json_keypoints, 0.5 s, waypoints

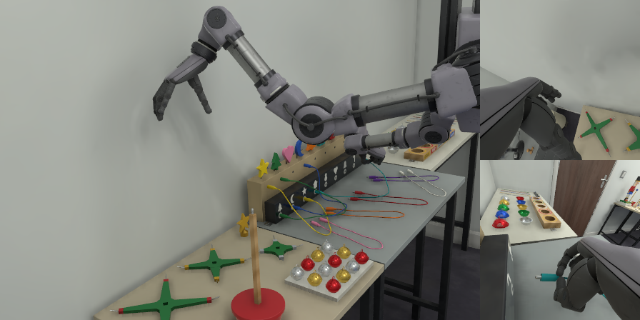R 350 -669 53, 21 -33 -92, -86 -51 -1, 0, tips 14 38 108, 21 51 109, 5 45 62, -12 43 56, -28 40 51. L 693 237 497, -6 9 -99, -86 -51 1, 96, tips 15 12 123, 26 -105 124, 5 -106 125, -16 -106 122, -40 -102 103. Base. Camera 128 1345 806, 34 -88 -34, -94 -34 -6
{"right": {"points": [324.4, -629.5, 163.5, 358.3, -663.9, 53.2, 341.1, -674.1, 52.9], "thumb": [14.0, 37.5, 107.7], "index": [21.2, 50.7, 109.1], "middle": [5.0, 45.1, 62.4], "ring": [-11.8, 42.8, 55.8], "little": [-27.8, 40.2, 50.8]}, "left": {"points": [700.2, 226.7, 616.0, 643.3, 207.2, 497.1, 742.8, 266.9, 496.3], "thumb": [15.0, 12.0, 123.1], "index": [25.9, -105.4, 124.4], "middle": [5.0, -106.2, 125.3], "ring": [-16.1, -106.3, 121.7], "little": [-39.7, -102.0, 103.2]}, "base": [0.0, 0.0, 0.000]}

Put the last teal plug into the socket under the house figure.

{"right": {"points": [383.4, -558.8, 214.4, 414.5, -579.9, 100.0, 398.7, -592.1, 99.8], "thumb": [16.8, 48.8, 102.8], "index": [20.2, 39.7, 102.2], "middle": [5.0, 44.8, 63.0], "ring": [-11.6, 42.5, 56.1], "little": [-27.5, 39.9, 51.2]}, "left": {"points": [700.8, 226.8, 616.3, 644.0, 207.5, 497.3, 743.5, 267.1, 496.7]}}
